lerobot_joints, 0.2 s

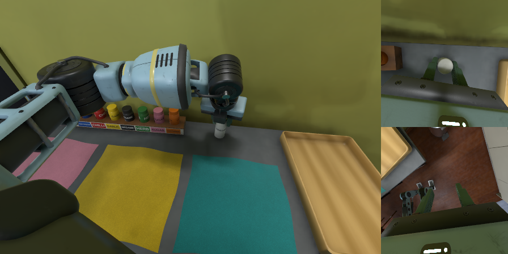R joints 112 88 -56 123 -77 109 -143, 366 -435 159, 0 0 -100, -1 -100 0, 54. L joints 121 31 -86 96 -116 86 -105, 623 148 66, 41 7 -91, 17 -99 0, 34. Torso joints 317. Base. Head 29 43. Camera 215 40 423, 64 35 -68, 48 -88 0
{"right_j1.pos": 112.0, "right_j2.pos": 88.0, "right_j3.pos": -56.3, "right_j4.pos": 122.6, "right_j5.pos": -77.5, "right_j6.pos": 109.3, "right_j7.pos": -143.0, "right_grip.pos": 49, "left_j1.pos": 120.6, "left_j2.pos": 31.1, "left_j3.pos": -86.2, "left_j4.pos": 95.9, "left_j5.pos": -115.6, "left_j6.pos": 86.1, "left_j7.pos": -105.2, "left_grip.pos": 31, "t1.pos": 317.5, "forward.pos": 0.0, "left.pos": 0.0, "turn_left.pos": 0.0, "pan.pos": 28.5, "tilt.pos": 43.0}

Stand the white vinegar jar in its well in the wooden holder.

{"right_j1.pos": 112.0, "right_j2.pos": 88.0, "right_j3.pos": -56.3, "right_j4.pos": 122.6, "right_j5.pos": -77.4, "right_j6.pos": 109.3, "right_j7.pos": -143.0, "right_grip.pos": 49, "left_j1.pos": 120.6, "left_j2.pos": 31.1, "left_j3.pos": -86.2, "left_j4.pos": 95.9, "left_j5.pos": -115.6, "left_j6.pos": 86.0, "left_j7.pos": -105.2, "left_grip.pos": 25, "t1.pos": 317.5, "forward.pos": -0.1, "left.pos": 0.1, "turn_left.pos": 0.0, "pan.pos": 28.5, "tilt.pos": 43.0}
